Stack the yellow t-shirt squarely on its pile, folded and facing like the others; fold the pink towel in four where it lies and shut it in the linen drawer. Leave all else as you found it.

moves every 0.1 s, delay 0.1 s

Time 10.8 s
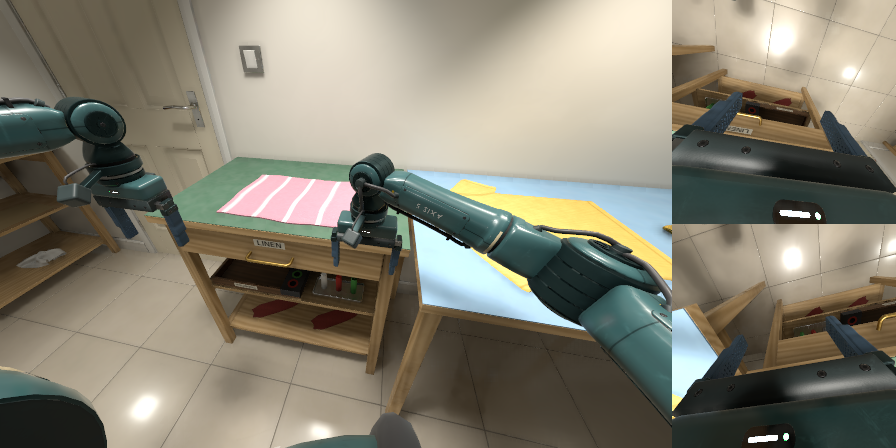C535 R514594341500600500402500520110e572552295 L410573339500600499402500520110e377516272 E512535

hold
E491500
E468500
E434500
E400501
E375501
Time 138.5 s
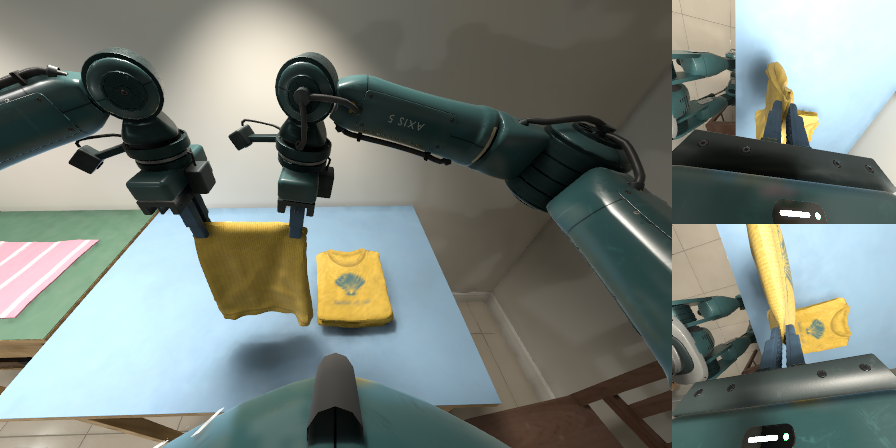C542 R482568321482598500498500600007e563531310 L444568321500600500499500600008e381531281 E500541

B501490500
B501492500
hold
B500498500
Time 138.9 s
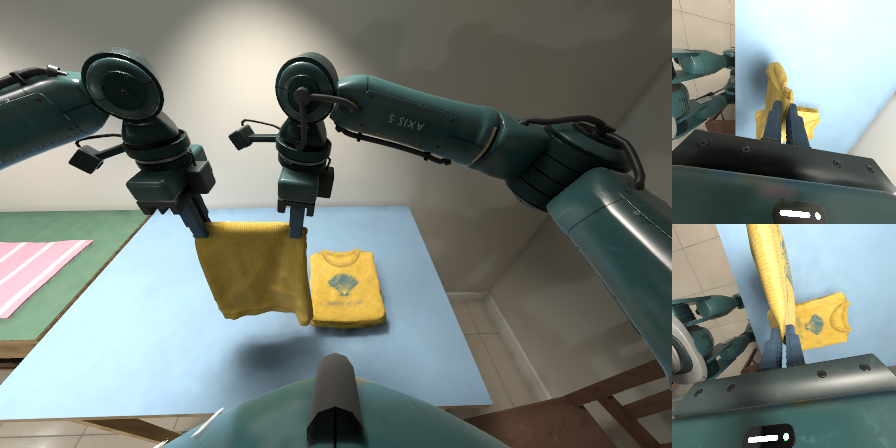C541 R482568321482598500498500600007e564531310 L444568321500600500499500600008e382531281 E500541

hold
hold
hold
hold
hold
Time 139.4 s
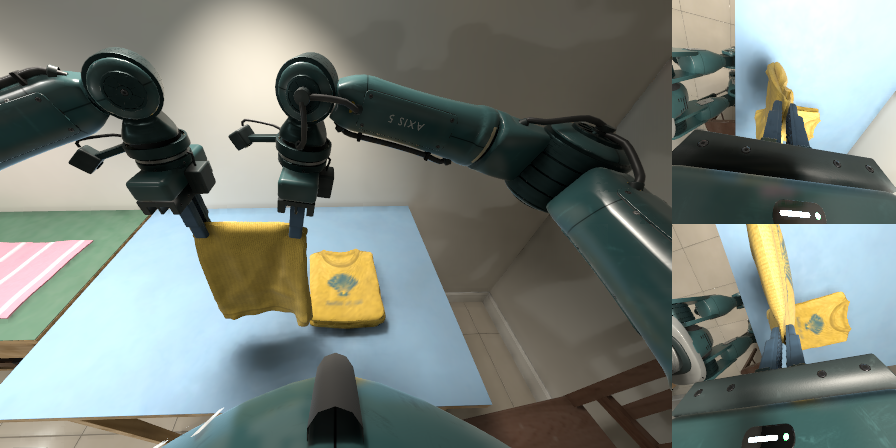C542 R482568321482598500498500600007e564531310 L444568321500600500499500600008e382531281 E500541

R501500501 L501500501
R508498507501500500500 L508498507501500500500
R515497514502501500500 L515497514502500500500
R520495519503501500500 L520496519503499500500
R521496521504501500500 L521496520504499500500
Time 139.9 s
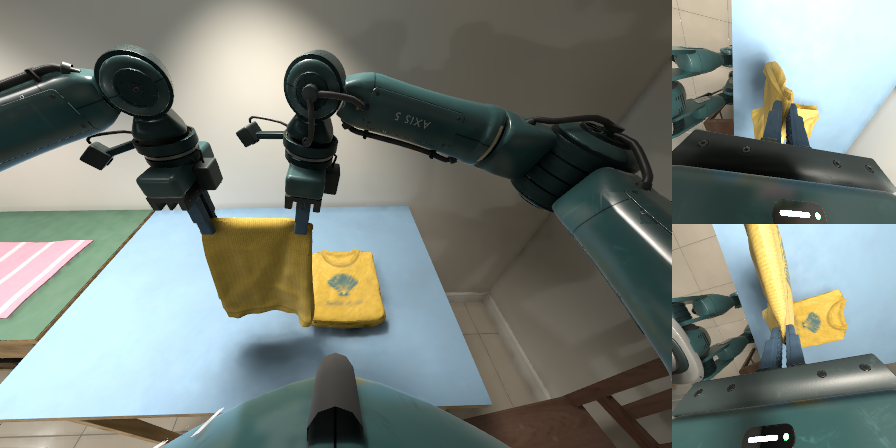C541 R485567324482598501499499600007e567531310 L447567324500600502499498600008e385530284 E500541

R521496522505501500500 L521496522505499500500
R522497523505500500500 L521496523505500500500
R523497525505500500500 L522496525505500500500
R523497526505501500500 L523497526506499500500
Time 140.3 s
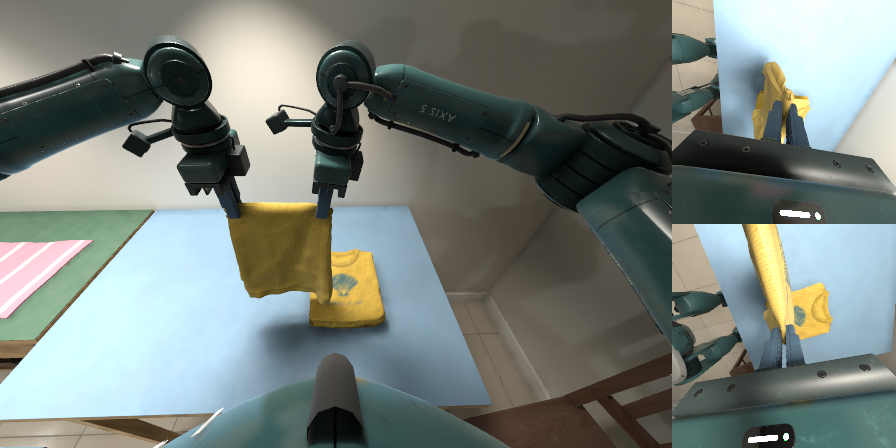C541 R494566333482598507500492600007e573531309 L456566333500600507499493600008e393529291 E500541

R522497527505501500500 L523497526506499500500
R522498528506501500500 L522498527506499500500
R521499528506500500500 L520498528506500500500e522493512
R520499529506501500500 L520499528507500500500
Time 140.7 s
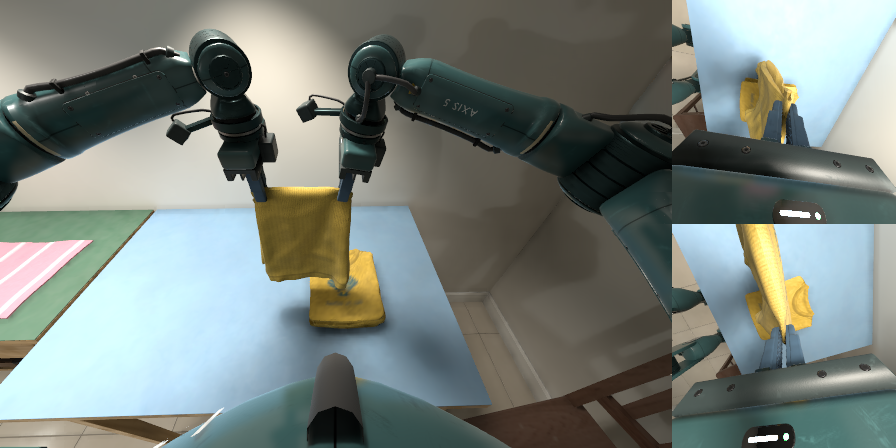C542 R504564346482597516501484599007e581531307 L466565345499599516498484599008e405527299 E500541

R518499529506501500500 L519499528507499500500
R517500530507501500500 L517499529508499500500
R516501531508500500500 L516500531508499500500
R515501532508500500500 L515501533508499499500
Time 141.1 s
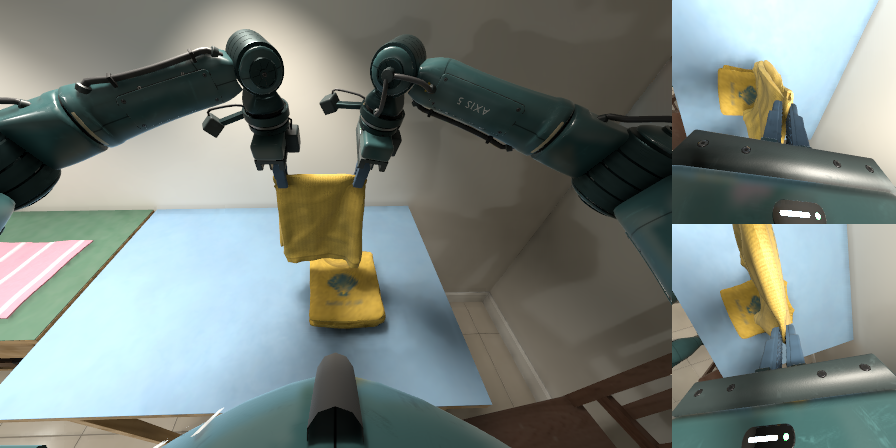C542 R511564357482596524502476597007e583531306 L473564356499597524497476597008e411526303 E500541

R515502535508501500500 L515502535509499500500
R514504537509501500500 L514504535510500500500
R513505536509501500500 L513505534509500500500
R511506532508501501500 L511506532509499500500
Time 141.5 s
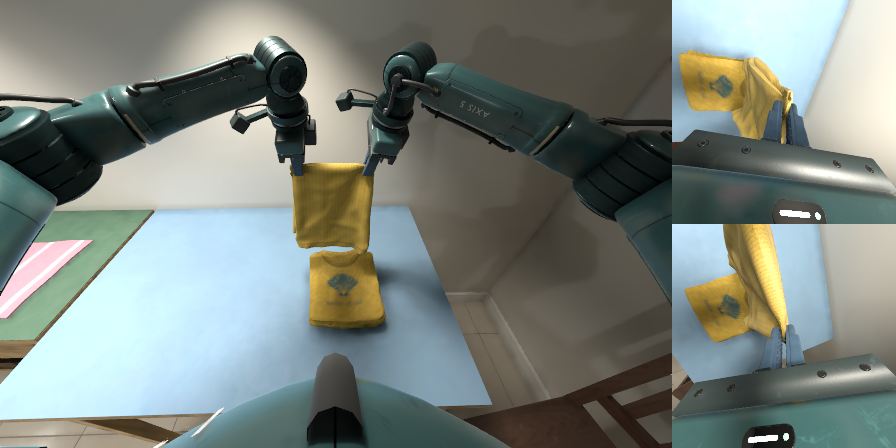C542 R518566373483592536502464593007e583533306 L480566371498593536497464593007e423527307 E500541

R509507527507501501500 L509506527508499500500
R506508521507501500500 L506507521507499500500
R503507514505501500500 L503508514505500500500e506502502
R501508508504500500500 L502509508504500500500
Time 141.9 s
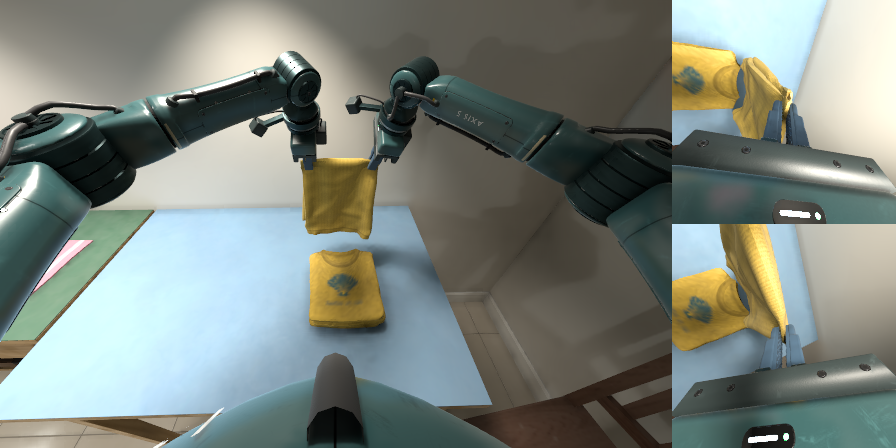C542 R521568383482588544504456590007e583535306 L483568381498590544496456589007e427529308 E500541

R501511504503500500500 L501510505503500500500
R501513503503501500500 L500513503503500500500
R500514503 L499514502
R499514502 L499515502502500500500
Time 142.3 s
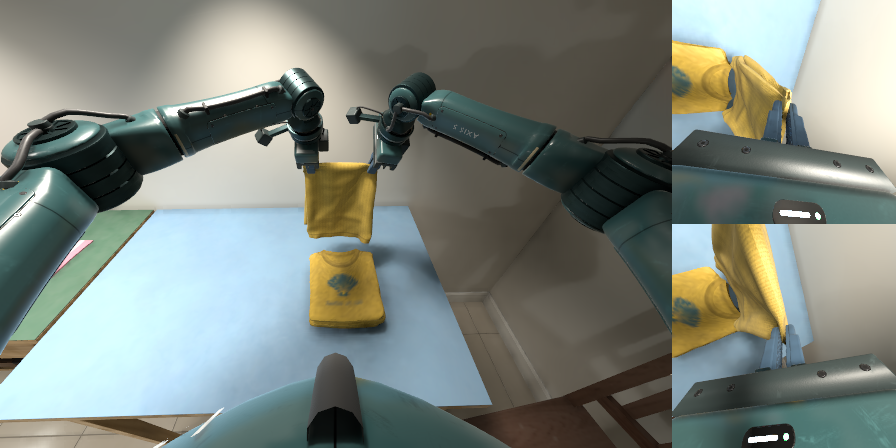C542 R521573386483586549504451587007e583538306 L483574384498587549496451587007e427531308 E500541

R500514501501500500500 L500514501
R500513500 L501512501
R501508500 L500508500
hold
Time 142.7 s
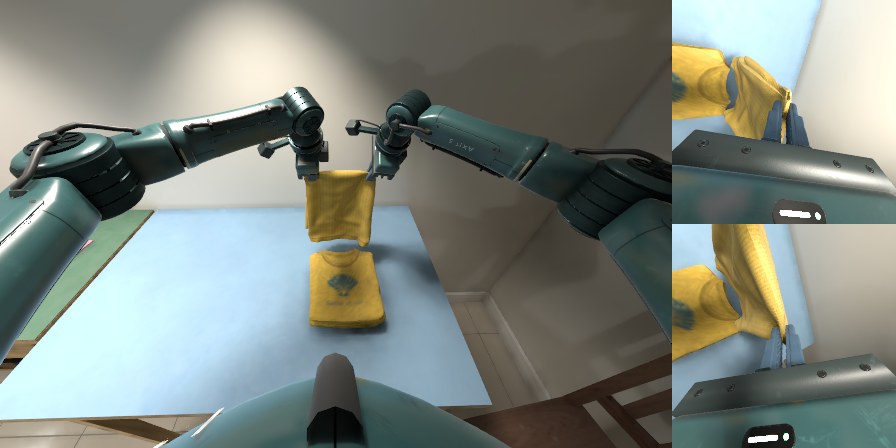C542 R521579386483585549505451587007e584540306 L483579384498587550496450587007e427534308 E500541

hold
hold
hold
hold
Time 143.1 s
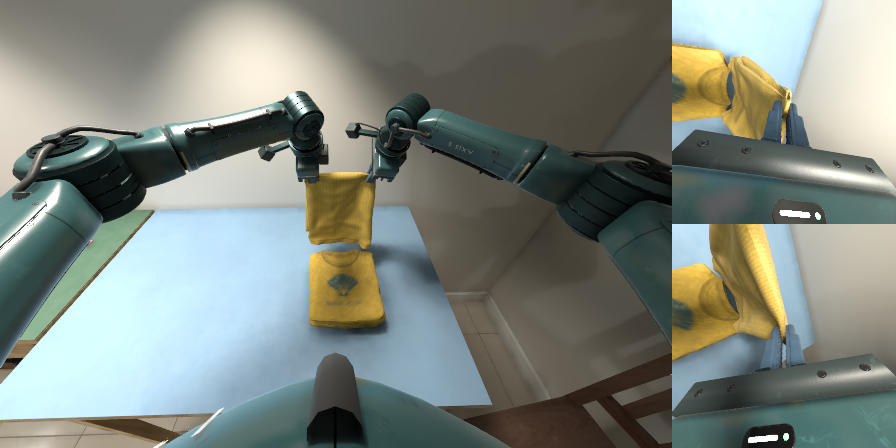C542 R521579386483585549504451587007e584540306 L483580384498587550496450587007e427534308 E500541

hold
hold
hold
hold
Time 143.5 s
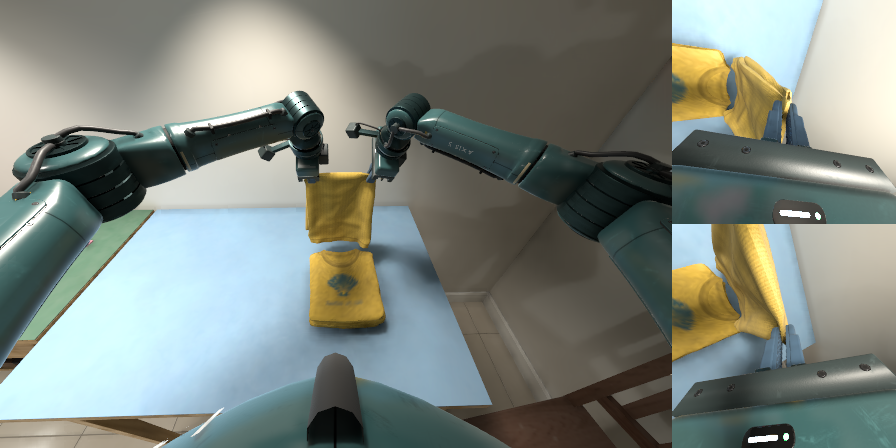C542 R522579386483585549504451587007e584540306 L483580384498587550496450587007e427534308 E500541

hold
hold
hold
hold
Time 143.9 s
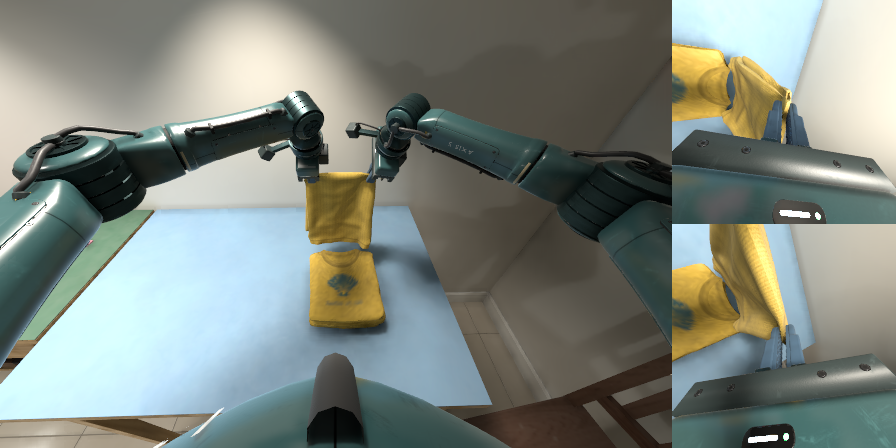C542 R522579386483585549504451587007e584540306 L483580384498587550496450587007e427534308 E500541

hold
hold
hold
hold
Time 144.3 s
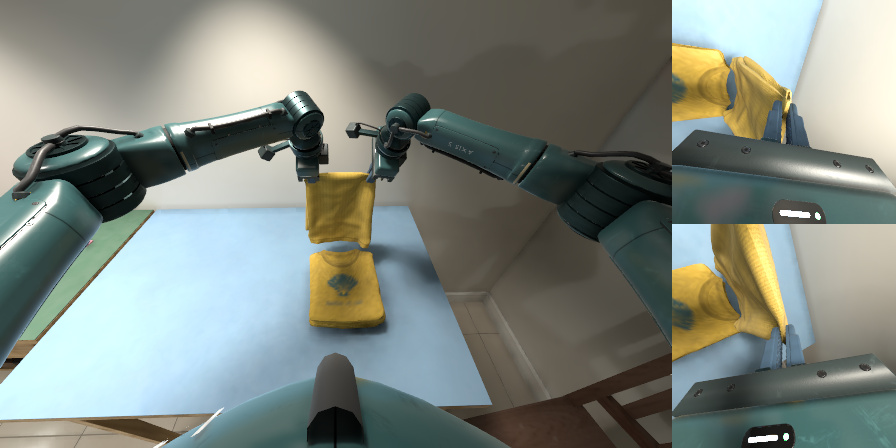C542 R522579386483585549504451587007e584540306 L483580384498587550496450587007e427534308 E500541

R499501505 L500500506
R499502510 L499501511
R499504513 L500502514
R500504513 L500503514
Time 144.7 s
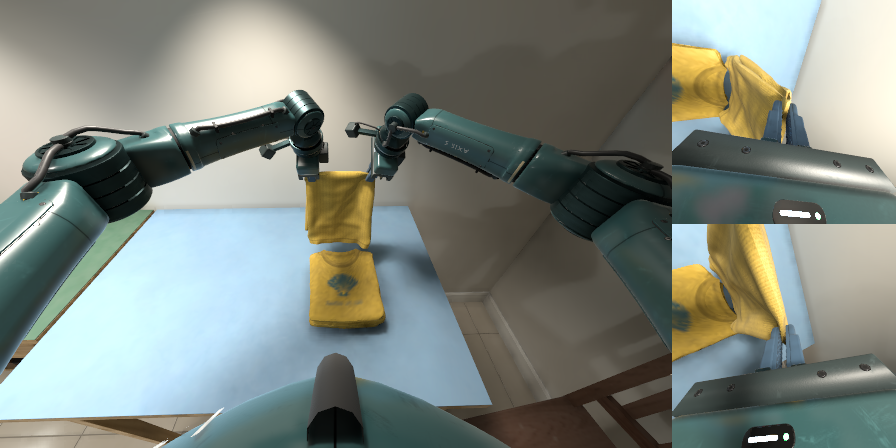C542 R521580389483585549504451587007e581541307 L483580388498587549496450587007e430535309 E500541

R500504512 L500504512501500500500
R500504511 L499505511
R500505508 L500506508
R500506506500500501500 L500506506
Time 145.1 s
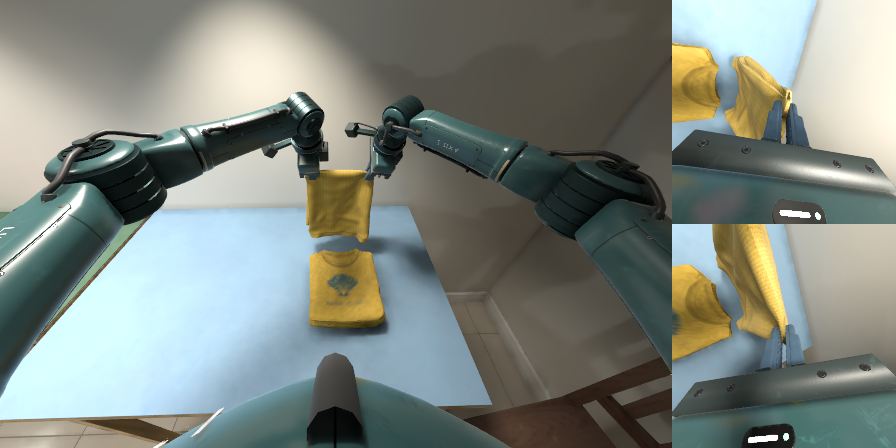C542 R521582394483585549504451587007e577541308 L483582392498587550496450587007e433536310 E500541

R500508503 L500508503
R500510501 L500509501
R500512500 L500511500
R500512499 L500512500
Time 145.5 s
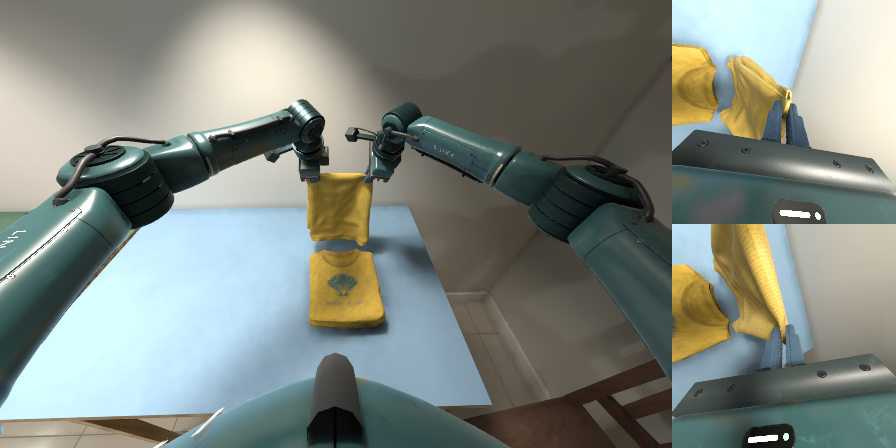C542 R521586395482585549505451587007e577543308 L483585393498587550496450586007e434538310 E500541

R500511499 L500512499
R500509499 L500509498
R501505495 L500505495e494499499
R501503489 L500503489
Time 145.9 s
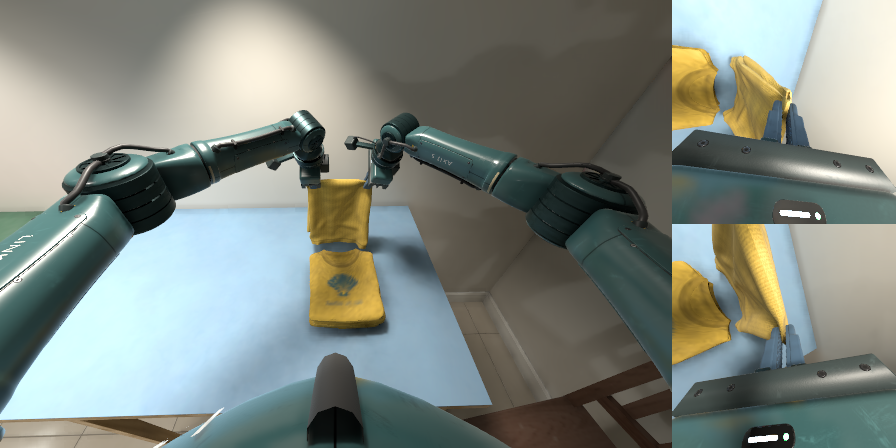C542 R521590394482585549505451587007e577545308 L483590392498587550496450586007e434540310 E500541

R501501481 L500501482
R501501475 L501500476
R501501471 L501501471
R501502469 L501502469
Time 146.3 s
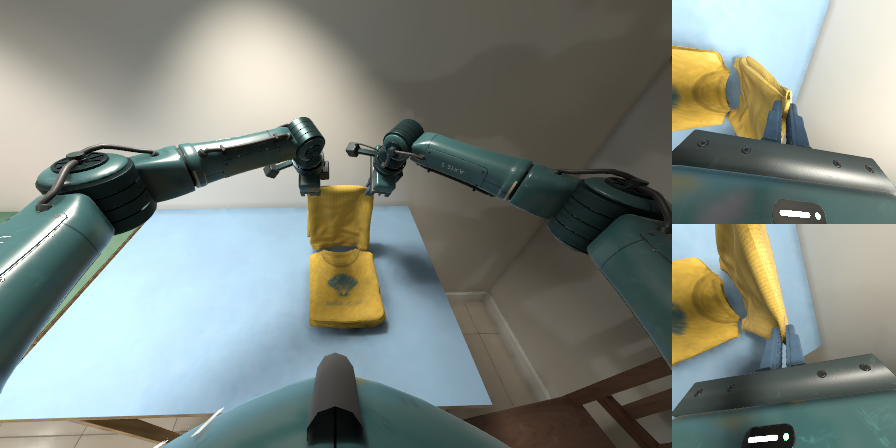C542 R522590386482585549505451587007e583546306 L484590384498586550496450586007e428539309 E500541

R501503470 L501503469
R501504471 L501504471e485498496
R501507471500500499500 L501508471e488499496
R501510471 L501511472501500500500
